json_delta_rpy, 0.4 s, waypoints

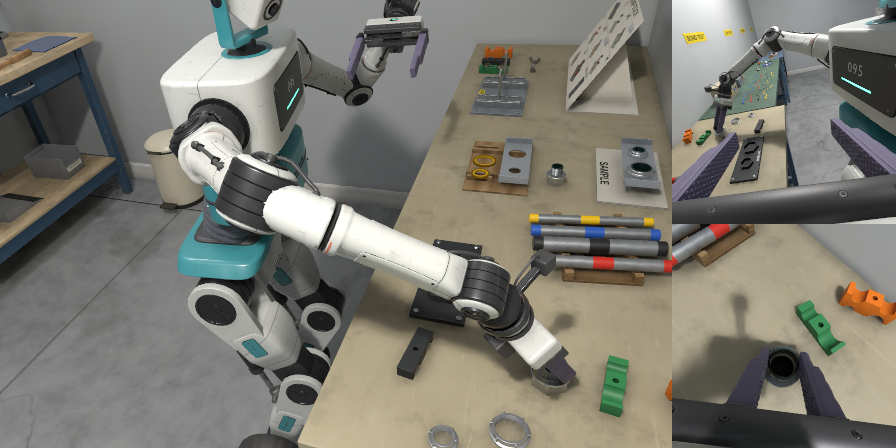R 628 -430 895, 48 29 -83, 52 -85 0, 40. L 320 113 1159, -13 -95 -29, -99 15 -6, 128. Base. Camera 455 -1020 1584, -19 79 -58, 98 17 -10

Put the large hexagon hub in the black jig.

{"right": {"position": {"x": -3.2, "y": 3.3, "z": 52.4}, "rotation": {"roll": 0.0, "pitch": 0.1, "yaw": 0.7}, "grip": 0.00}}
